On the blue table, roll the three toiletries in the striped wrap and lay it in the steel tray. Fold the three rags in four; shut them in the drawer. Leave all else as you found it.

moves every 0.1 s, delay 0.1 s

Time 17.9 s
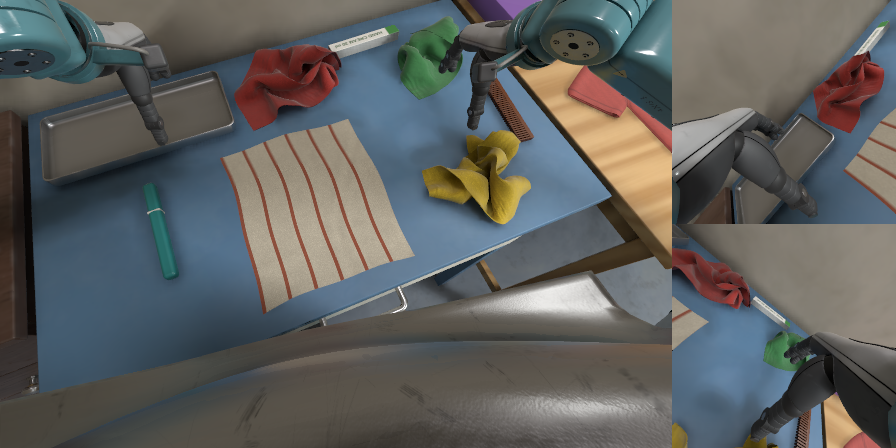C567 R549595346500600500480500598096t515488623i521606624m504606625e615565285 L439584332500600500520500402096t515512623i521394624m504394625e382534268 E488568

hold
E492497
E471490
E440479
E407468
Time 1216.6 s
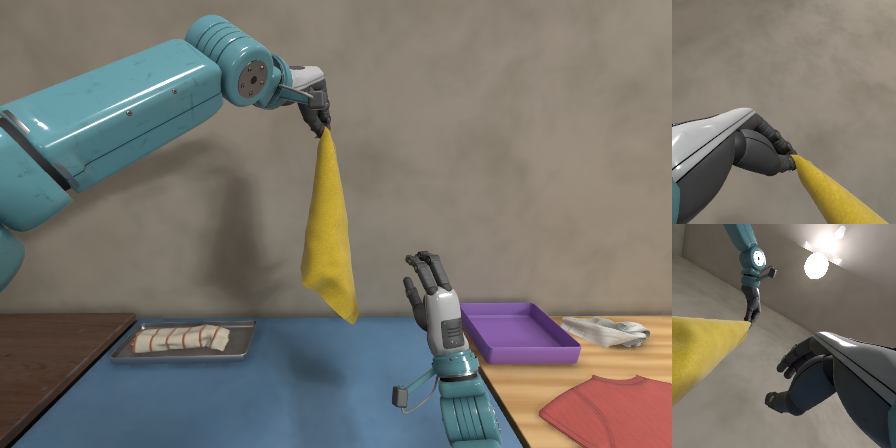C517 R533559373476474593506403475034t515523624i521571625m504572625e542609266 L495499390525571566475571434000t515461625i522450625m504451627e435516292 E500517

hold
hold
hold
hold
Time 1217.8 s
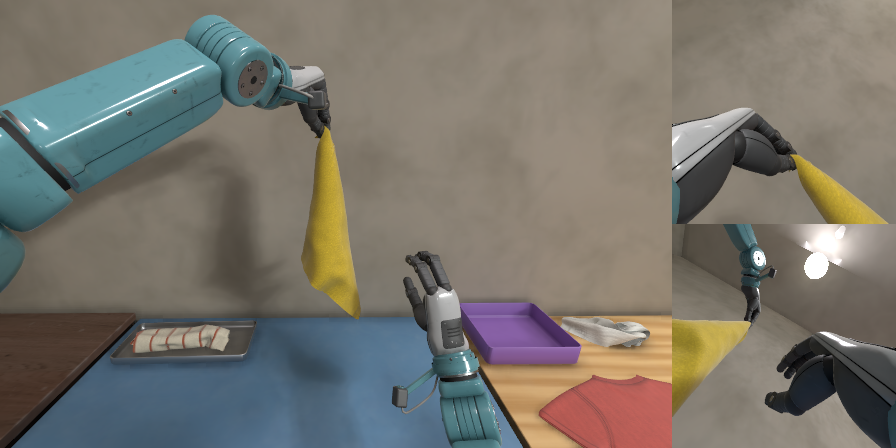C517 R533559373476474593506403475034t515523624i521571625m504572625e542609266 L495499390525571566475571434000t515461625i522450625m504451627e435516292 E500517

hold
hold
hold
hold
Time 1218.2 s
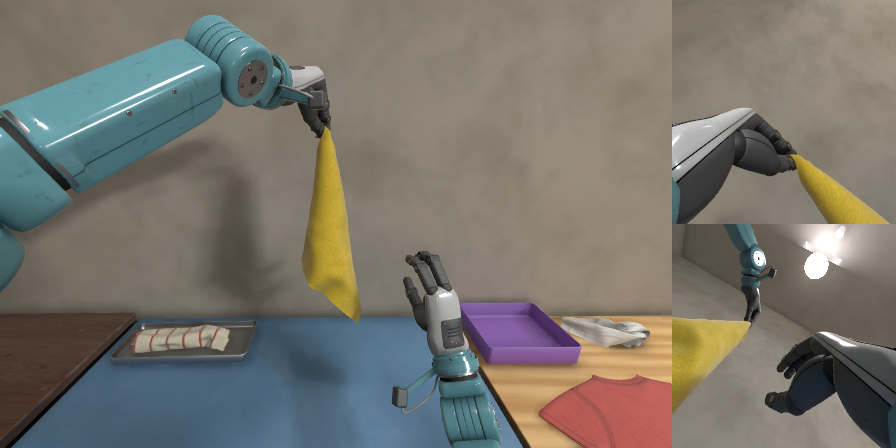C517 R533559373476474593506403475034t515523624i521571625m504572625e542609266 L495499390525571566475571434000t515461625i522450625m504451627e435516292 E500517

hold
hold
hold
hold
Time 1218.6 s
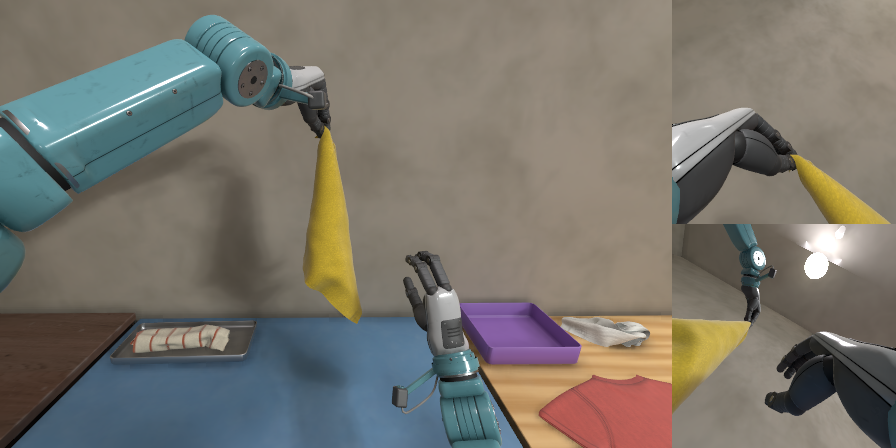C517 R533559373476474593506403475034t515523624i521571625m504572625e542609266 L495499390525571566475571434000t515461625i522450625m504451627e435516292 E500517

hold
hold
hold
hold
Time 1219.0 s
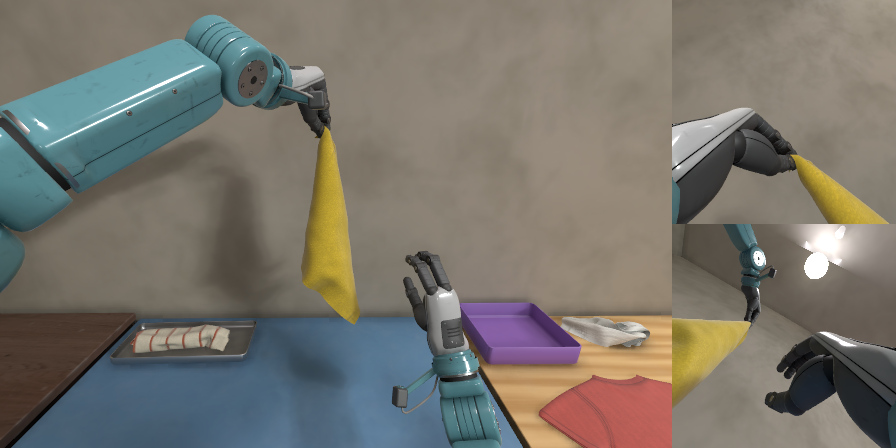C517 R533559373476474593506403475034t515523624i521571625m504572625e542609266 L495499390525571566475571434000t515461625i522450625m504451627e435516292 E500517

hold
hold
hold
hold
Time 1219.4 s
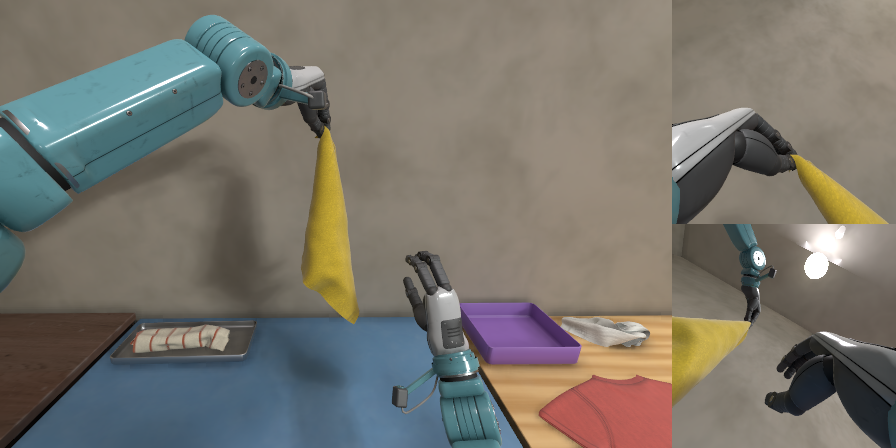C517 R533559373476474593506403475034t515523624i521571625m504572625e542609266 L495499390525571566475571434000t515461625i522450625m504451627e435516292 E500517

hold
hold
hold
hold
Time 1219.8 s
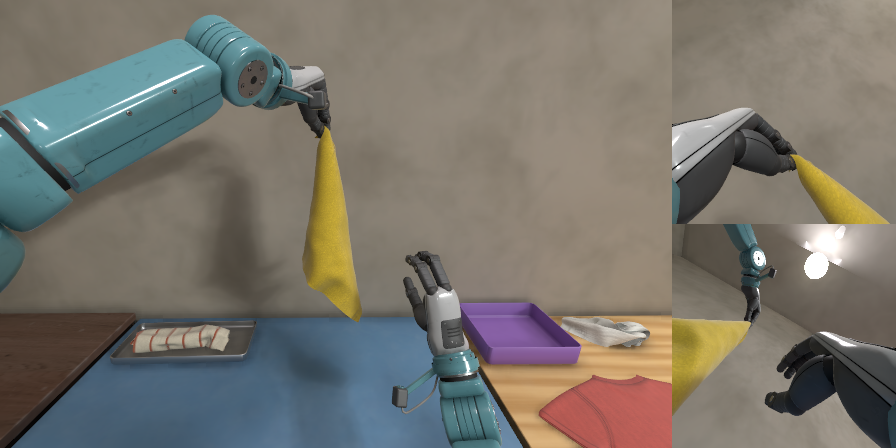C517 R533559373476474593506403475034t515523624i521571625m504572625e542609266 L495499390525571566475571434000t515461625i522450625m504451627e435516292 E500517

hold
hold
hold
hold
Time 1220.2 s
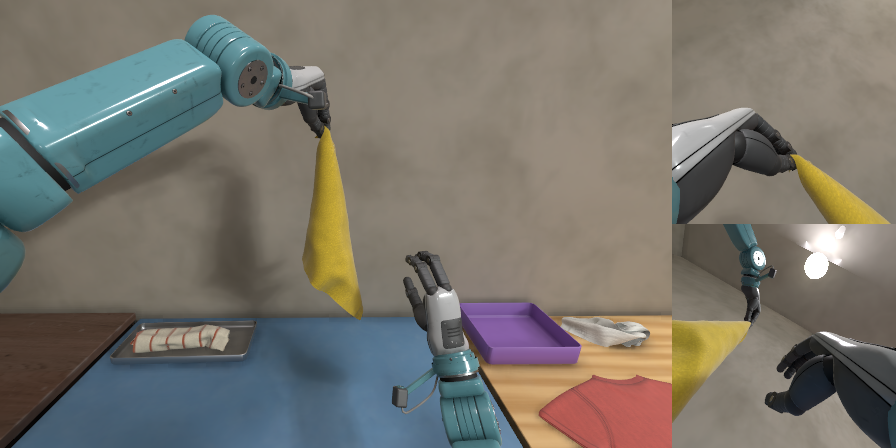C517 R533559373476474593506403475034t515523624i521571625m504572625e542609266 L495499390525571566475571434000t515461625i522450625m504451627e435516292 E500517

hold
hold
R503500496499497500500 L499501493500503500500
R506500491499493499500e522509495 L498501484499507501500
R509501485498488499500e538513492 L496502475498512501500
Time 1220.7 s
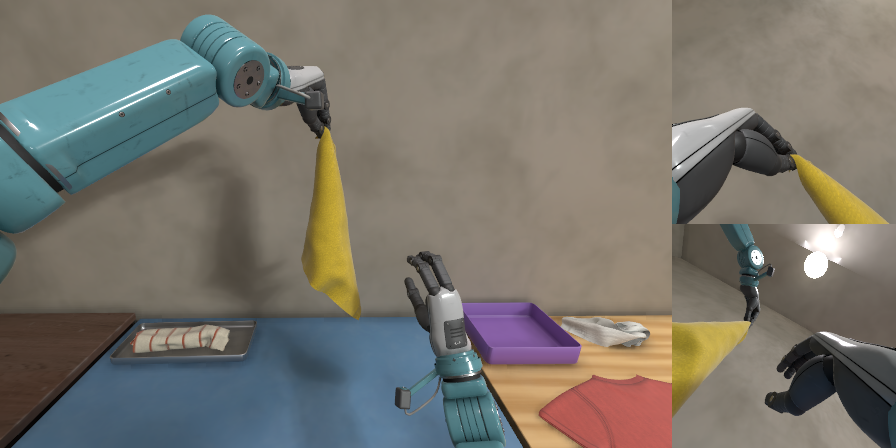C517 R534559372473475593507403476034t515523624i521571625m504572625e542610266 L495499388526571565473571434000t515461625i522450625m504451627e434516292 E500517

R512501481497485499500e547512491 L496503469497515501500
R513501480497483499500e547509491 L495504466497517502500
R513501480498483498500 L495505465497517502500
R512502480497483498500 L496505466496517502500
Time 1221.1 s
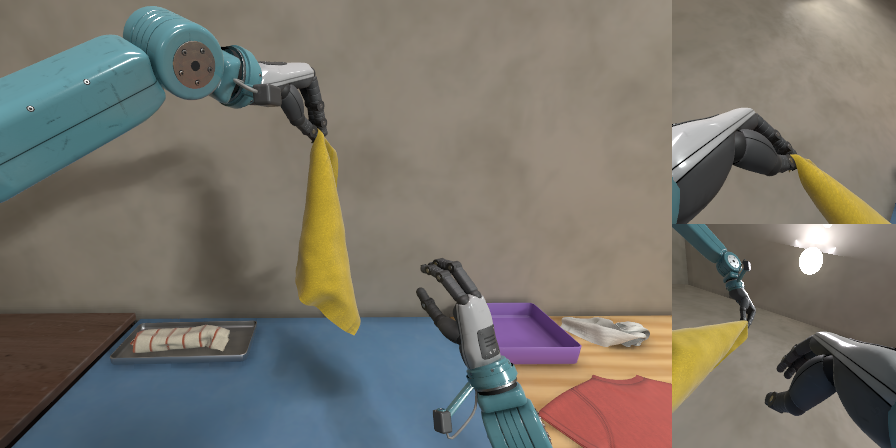C517 R538559364453479586510402482034t515523624i521571625m504572625e560615262 L493501374538574556458568440000t515461625i522450625m504451627e421518291 E500517

R511501481496484499500 L496504468496517502500
R507501483493487502500 L498503473497516502500
R502501485490490505500e513504486 L499502479498515503500
R499502486488491507500e506506484 L499502484499515503500
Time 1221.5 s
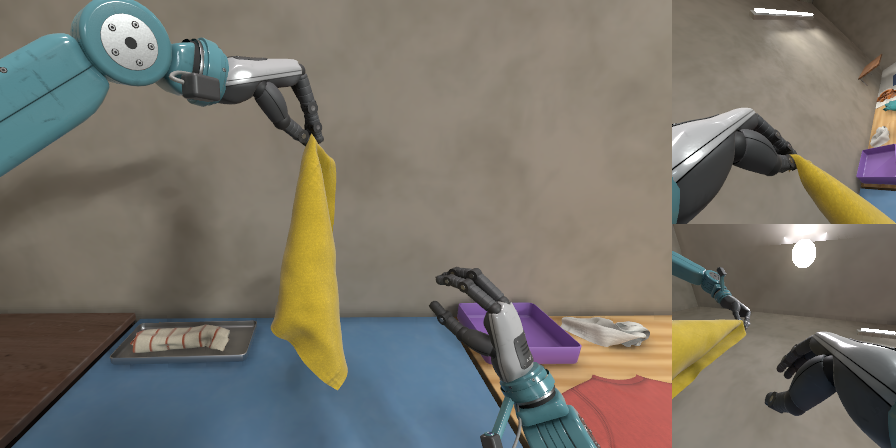C517 R541560356436485575514401492034t515523624i521571625m504572625e575615258 L492502361547577543443564449000t515461625i522450625m504451627e412523290 E500517

R499502486487492508500e507506484 L500502486499514503500
R499503487486493507500e510505484 L501503486498514503500
R499503487486493507500e513503485 L501502486498514503500
R499502487487492507500e515500486 L500501486499514503500
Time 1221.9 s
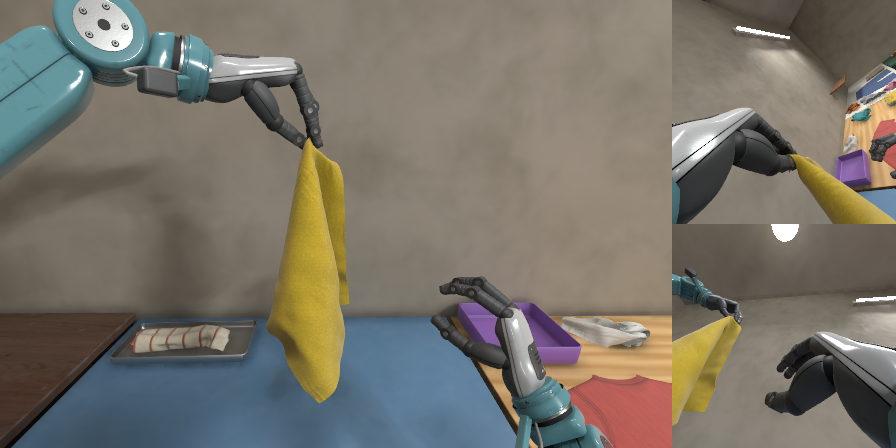C517 R540561349429493570524404514034t515523624i521571625m504572625e579618251 L493503354551580531430560461000t515461625i522450625m504451627e413525291 E500517

R498502486487492507500e518498487 L500502486499513503500
R499502487487492507500e521497487 L501502486499513503500
R499503487487492507500e523495488 L501502486499514503500
R499502487486492507500e525492489 L501502487499514503500
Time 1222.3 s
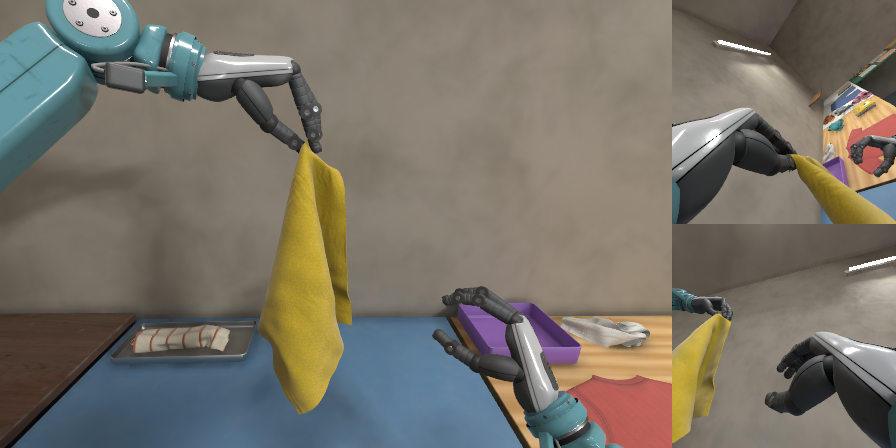C517 R539563344422497562531412535034t515523624i521571625m504572625e586617245 L493504348553582520422557475000t515461625i522451625m504451627e415525292 E500517

R498502487486493507500e527489490 L501502486499514503500
R498502487487493507500 L501501486499514503500
R498503487487492507500 L501502486498513503500
R499504487486492507500 L501502486498513503500
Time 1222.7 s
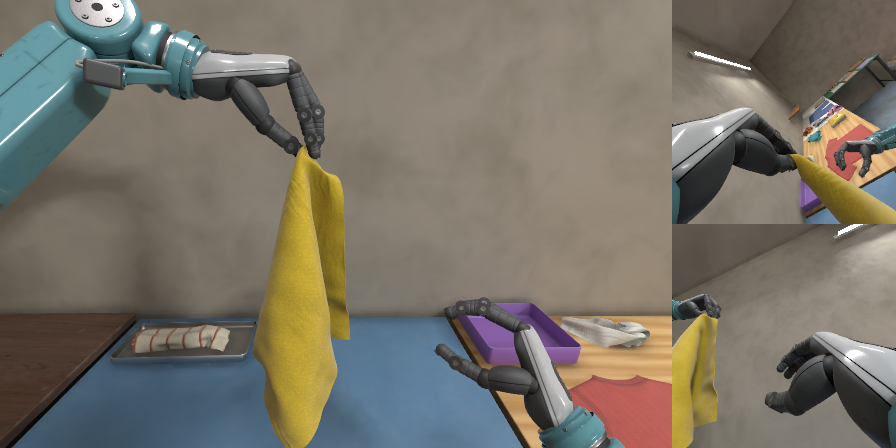C517 R538564338415500553535424555034t515523624i521571625m504572625e598613241 L493505342553585508416553491000t515461625i522451625m504451627e420525293 E500517

R499503487486492507500 L501502486499514504500
R498503487486492507500e527480496 L501501486499514504500
R498503488487493507500e525479497 L501501487499513503500
R499502490490494505500 L501502489499511502500
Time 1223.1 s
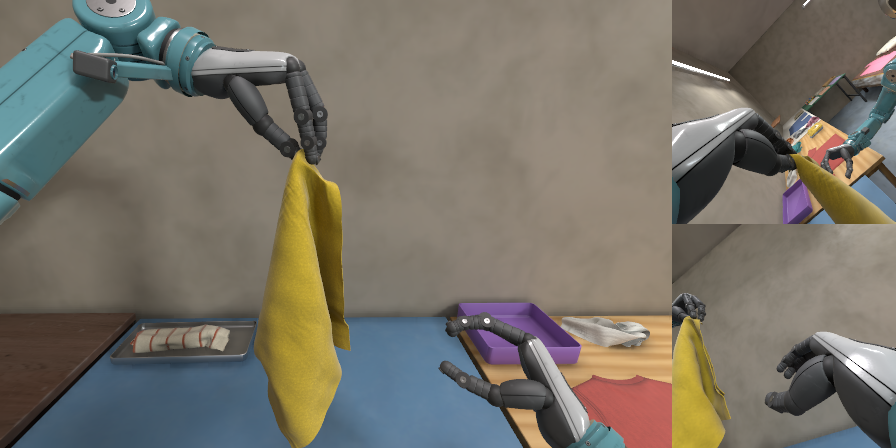C517 R537565332410501543534441573034t515523624i521571625m504572625e609605238 L493506335549587497413549508000t515460625i522451625m504451627e426522294 E500517

R499501492493495504500 L501501492499508502500
L500501496
R500501499498499501500
R500500500499500500500 L500500500500500500500
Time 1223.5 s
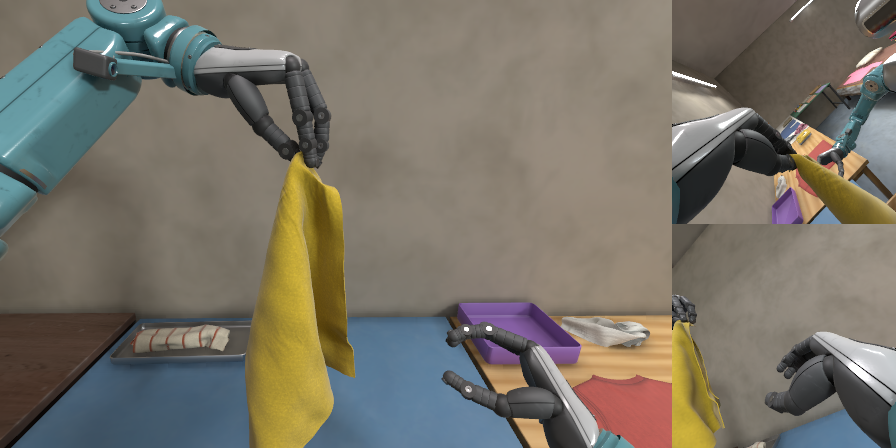C517 R537566329408500538533450580034t515523624i521571625m504572625e615600237 L493506332546588491413547516000t515460625i522451625m504451627e430520294 E500517

L500500500
R500500500
hold
hold
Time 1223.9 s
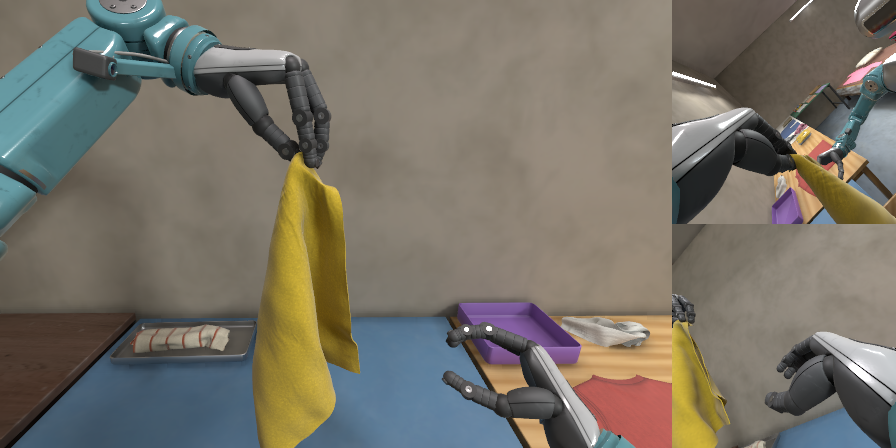C517 R537566329408500538533450580034t515523624i521571625m504572625e615599237 L493506332546588491413547516000t515460625i522451625m504451627e430520294 E500517

hold
hold
hold
E500508
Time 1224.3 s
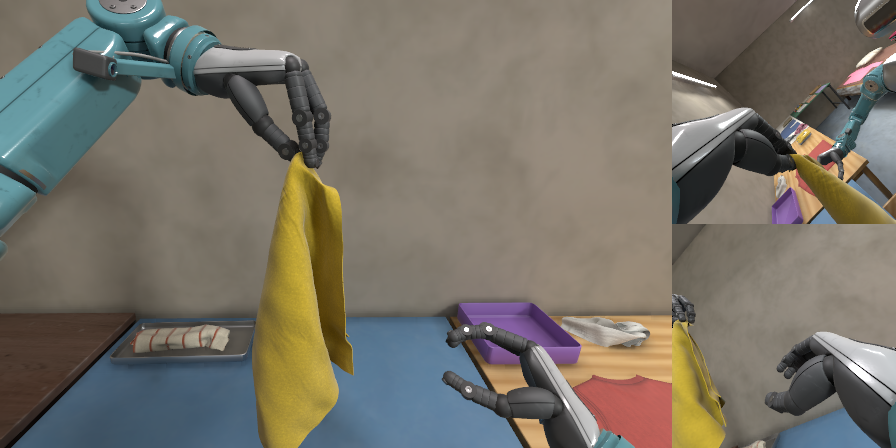C517 R537566329408500538533450580034t515523624i521571625m504572625e615599237 L493506332546588491413547516000t515460625i522451625m504451627e430520294 E500517

E500526
E500543
E500547
hold
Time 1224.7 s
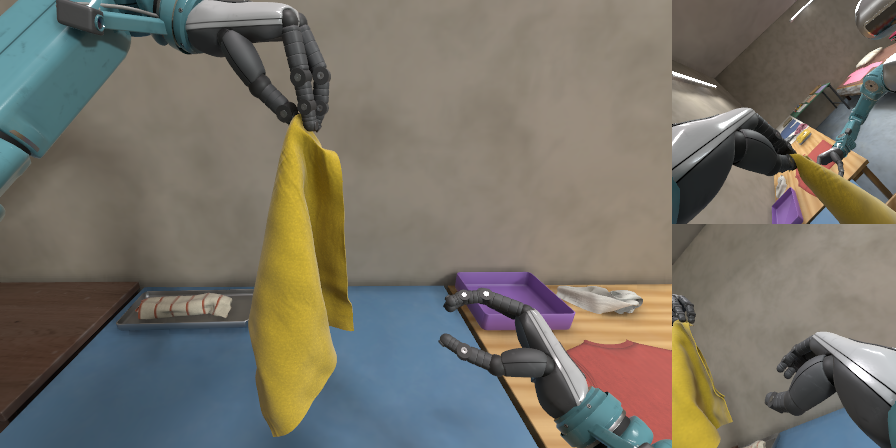C523 R537563329408500538533450580034t515523624i521571625m504572625e615597238 L493503333546588491413547516000t515460625i522451625m504451627e430518294 E500524

hold
hold
hold
hold
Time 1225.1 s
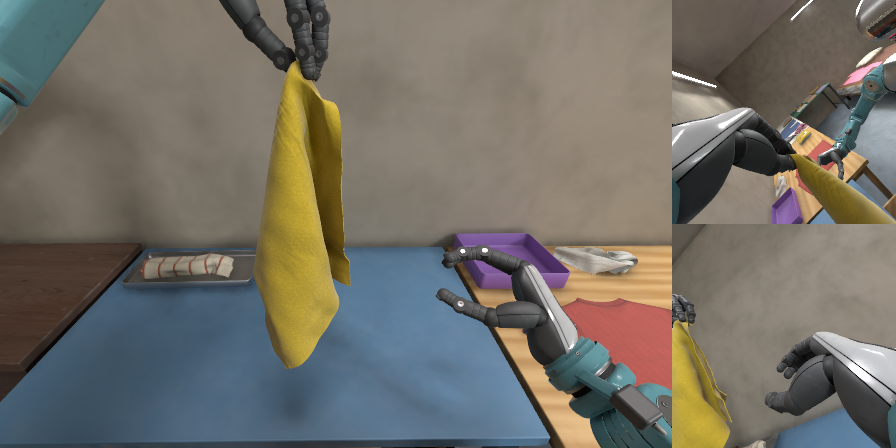C528 R537561330408500538533450580034t515523624i521571625m504572625e615595238 L493502333546588491413547516000t515460625i522451625m504451627e430516295 E500528

hold
hold
hold
hold
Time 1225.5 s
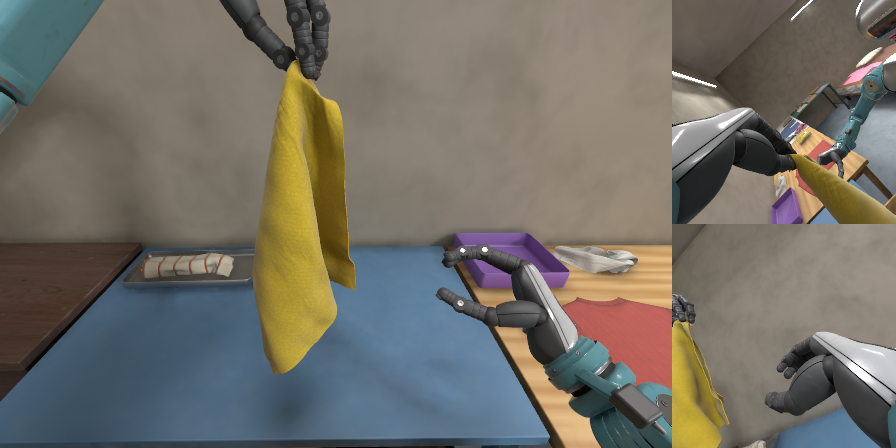C528 R537561330408500538533450580034t515523624i521571625m504572625e615595238 L493502333546588491413547516000t515460625i522451625m504451627e430516295 E500529

hold
hold
hold
hold
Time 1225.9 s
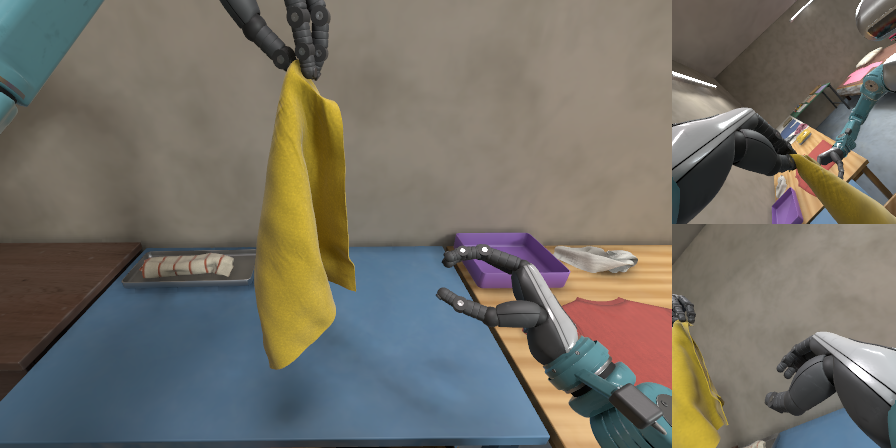C528 R537561330408500538533450580034t515523624i521571625m504572625e615595238 L493502333546588491413547516000t515460625i522451625m504451627e430516295 E500529

hold
hold
hold
hold
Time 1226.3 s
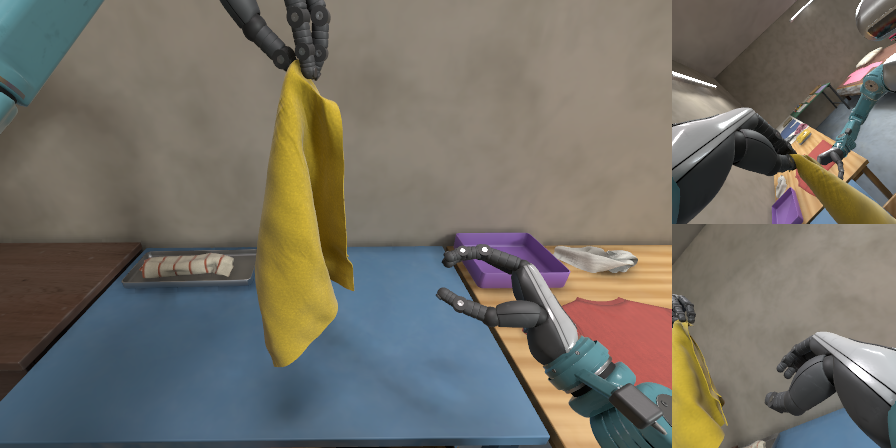C528 R537561330408500538533450580034t515523624i521571625m504572625e615595238 L493502333546588491413547516000t515460625i522451625m504451627e430516295 E500529

hold
hold
hold
hold
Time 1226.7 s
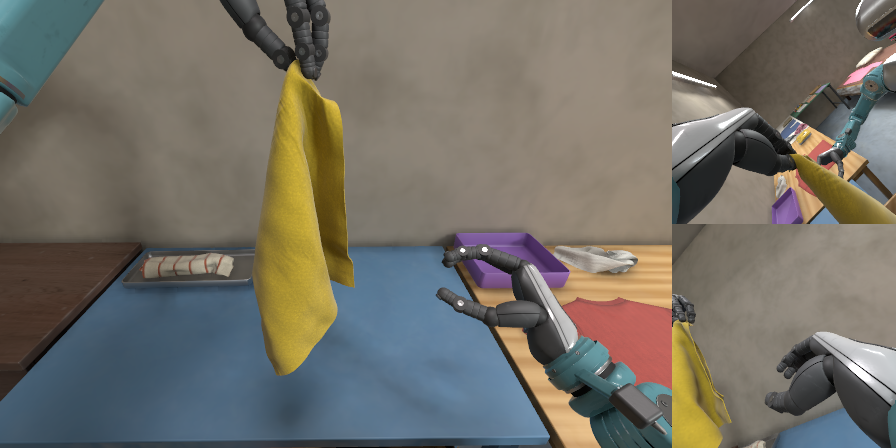C528 R537561330408500538533450580034t515523624i521571625m504572625e615595238 L493502333546588491413547516000t515460625i522451625m504451627e430516295 E500529

hold
hold
hold
hold
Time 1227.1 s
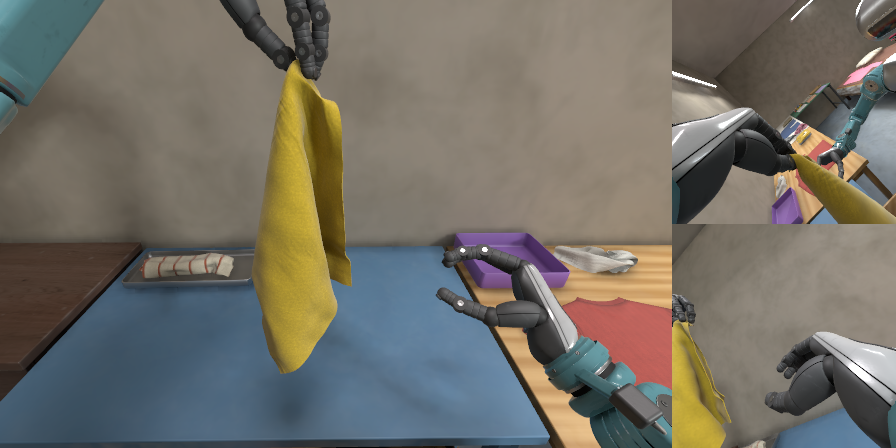C528 R537561330408500538533450580034t515523624i521571625m504572625e615595238 L493502333546588491413547516000t515460625i522451625m504451627e430516295 E500529

hold
hold
hold
hold
hold
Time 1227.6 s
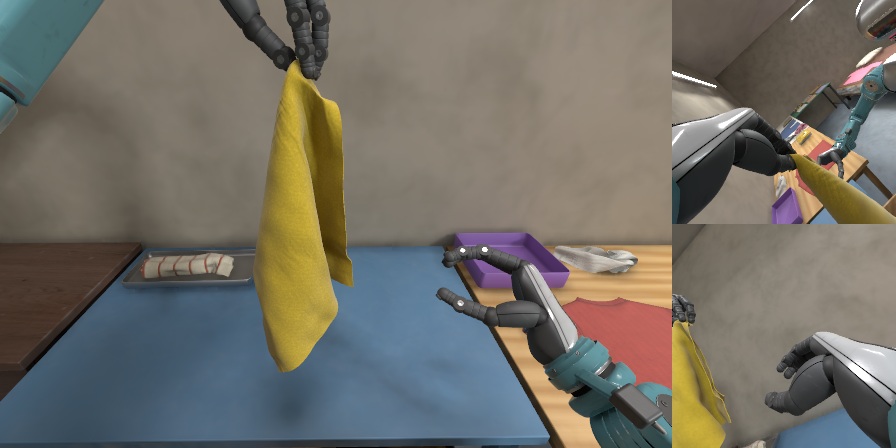C528 R537561330408500538533450580034t515523624i521571625m504572625e615595238 L493502333546588491413547516000t515460625i522451625m504451627e430516295 E500529

hold
hold
hold
hold
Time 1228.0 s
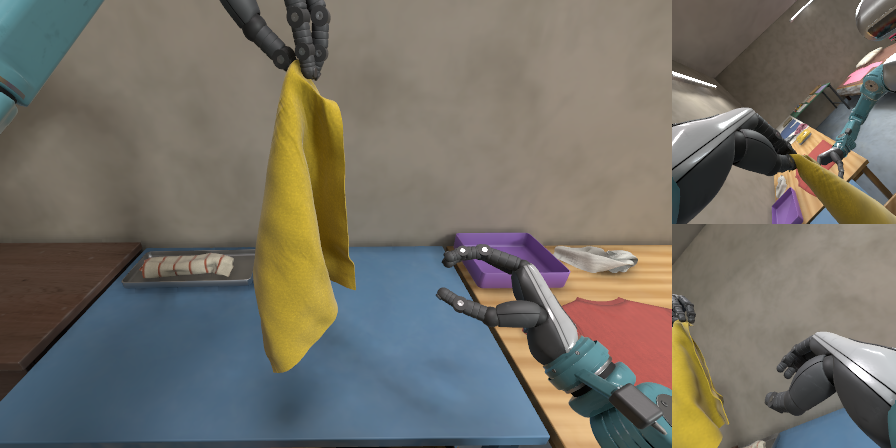C528 R537561330408500538533450580034t515523624i521571625m504572625e615595238 L493502333546588491413547516000t515460625i522451625m504451627e430516295 E500529

hold
hold
hold
hold
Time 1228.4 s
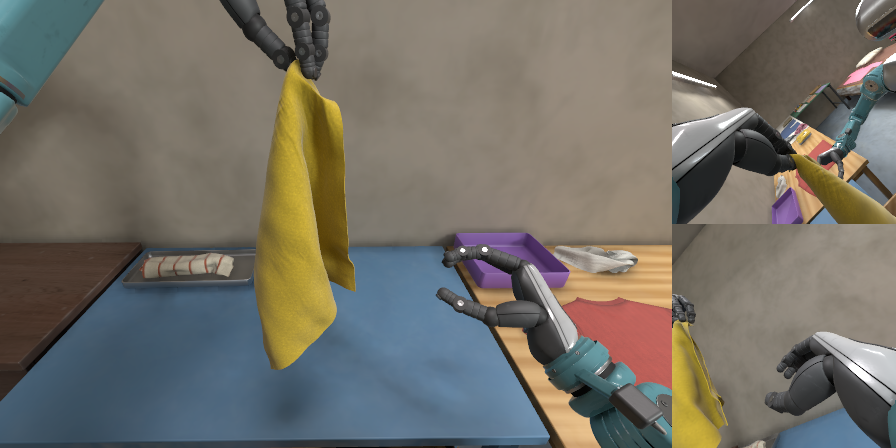C528 R537561330408500538533450580034t515523624i521571625m504572625e615595238 L493502333546588491413547516000t515460625i522451625m504451627e430516295 E500529

hold
hold
hold
R495500498498501501500t500503500i500497500m500497500
R489500496495503503500t500505499i500499500m500499500
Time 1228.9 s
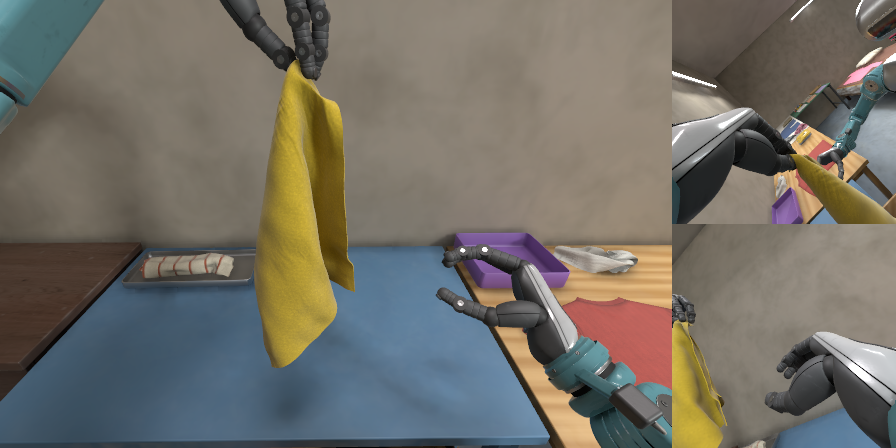C528 R537561330408500538533451580034t515523624i521571625m504572625e615595238 L493502333546588491413547516000t515460625i522451625m504451627e430516295 E500529

R483501494491504505500t500502500m500499500
R479502492488505506500t500503500i500499500m500499500
R477502490487506507500t500507498i500495499m500497499
R477502490487506507500t500501500i499500500m500499500
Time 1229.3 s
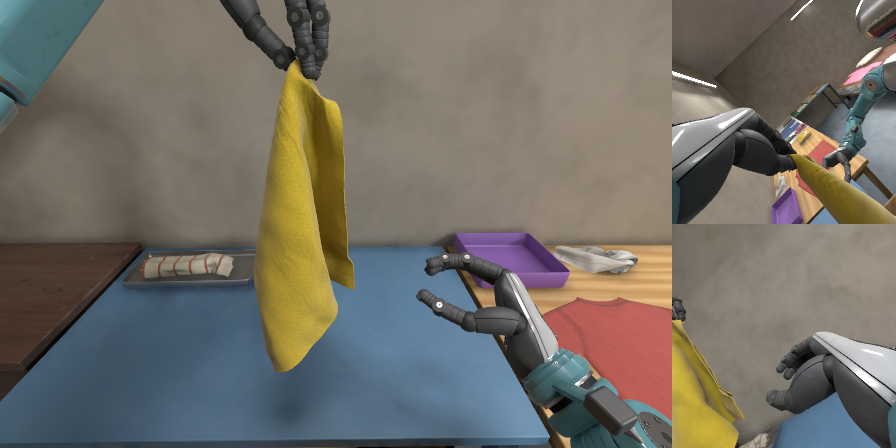C528 R529562327410499544542465584028t515527624i521569625m504569625e616593242 L493502333546588491413547516000t515460625i522451625m504451627e430516295 E500529

R476502490487506506500t500497500i500500501
R477502492487506506500i500501501
R478502495489504505500
R481501500492503504500
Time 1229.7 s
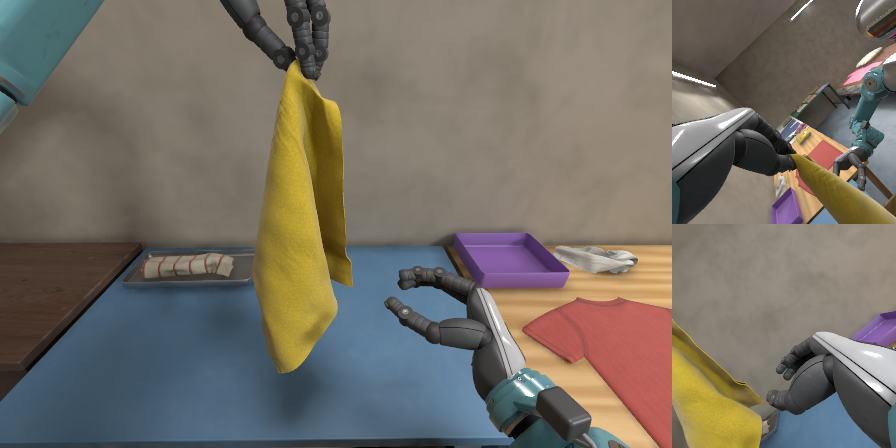C528 R519563324415499552552485584028t515526624i521569626m504569625e608598249 L493502333546588491413547516000t515460625i522451625m504451627e430516295 E500529

R484501505495502502500
R485501508497501502500
R486500509497500502500
R486500508497500502500
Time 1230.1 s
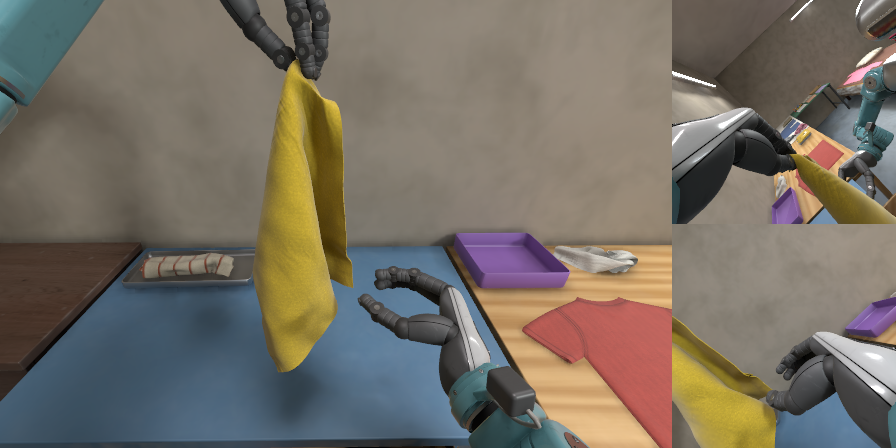C528 R512563326416499554554493584028t515525624i521568626m504569625e598603256 L493502333546588491413547516000t515460625i522451625m504451627e430516295 E500529

R485500508497501502500
R486500508497501501500
R488500507498500501500
R492501505
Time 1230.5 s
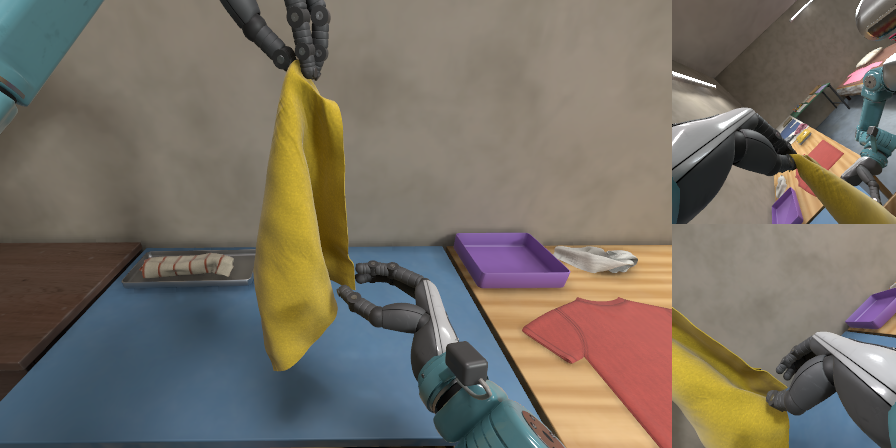C528 R507563329416500555555498584028t515525624i521568626m504569625e590604261 L493502333546588491413547516000t515460625i522451625m504451627e430516295 E500529

R496500502499500501500
R499500501
hold
hold
hold
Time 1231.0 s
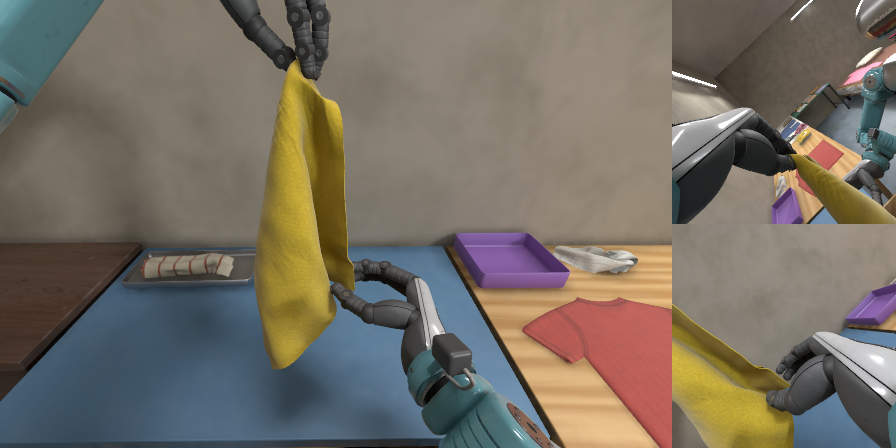C528 R505563330416500555555500584028t515525624i521568626m504569625e587604262 L493502333546588491413547516000t515460625i522451625m504451627e430516295 E500529

Rt500504501i500494500m500496501
hold
Rt500504500i500494500m500495500
Rt500505500i500494500m500494500
Rt500505500i500494500m500494500
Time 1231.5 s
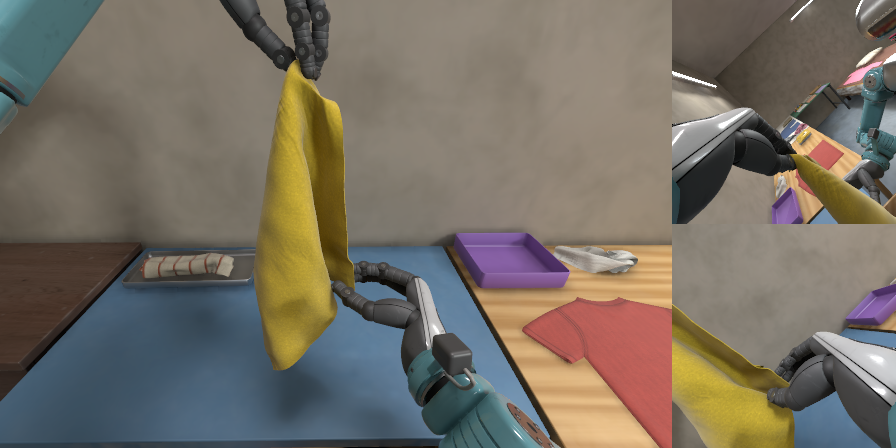C528 R505563330416500555555500584018t515529625i521562626m504564626e587604262 L493502333546588491413547516000t515460625i522451625m504451627e430516295 E500529

Rt500505500i500493500m500494500
Rt500505500i500493500m500494500
Rt500505499i500493499m500494499
Rt500505500m500494499
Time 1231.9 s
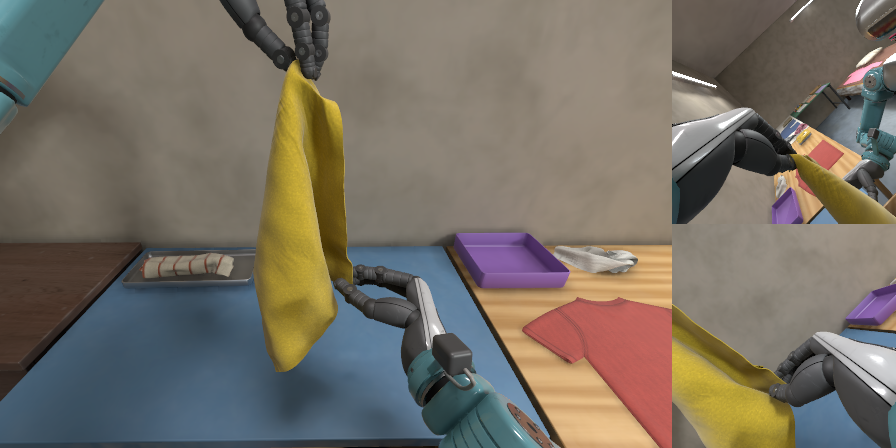C528 R505563330416500555555500584004t515535625i521554626m504556626e587604262 L493502333546588491413547516000t515460625i522451625m504451627e430516295 E500529

Rt500505500i500496499m500494499
Ri500495499m500495500
Rt500506500m500495500
Rt500507499
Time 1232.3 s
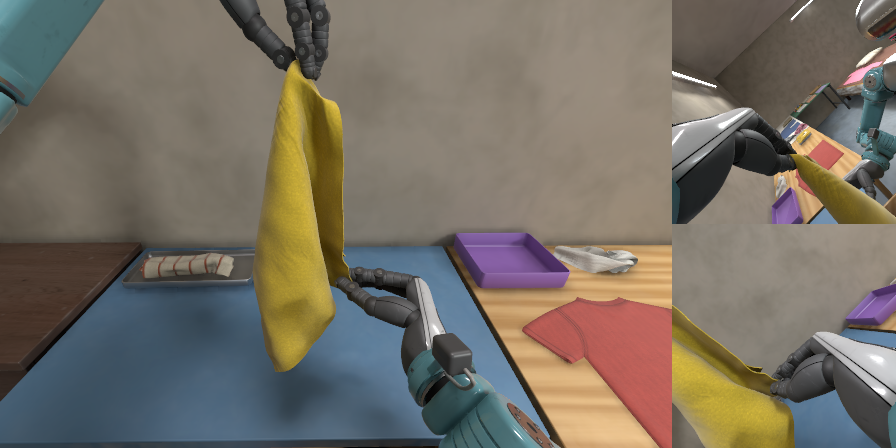C528 R505563330416500555555500584000t515538625i522551626m504549625e587604262 L493502333546588491413547516000t515460625i522451625m504451627e430516295 E500529

Rt500506499i499498499m500499499
Rt501511496i499493497m500497498
Rt501517494i499490496m500495497
Rt502521492i498488495m500494497
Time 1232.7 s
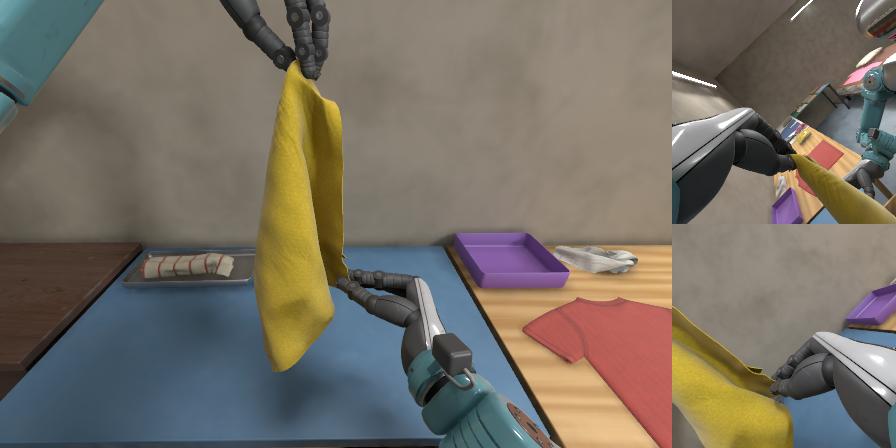C528 R505563330416500555555500584000t515538626i521548625m504549625e587604262 L493502333546588491413547516000t515460625i522451625m504451627e430516295 E500529

hold
hold
hold
hold
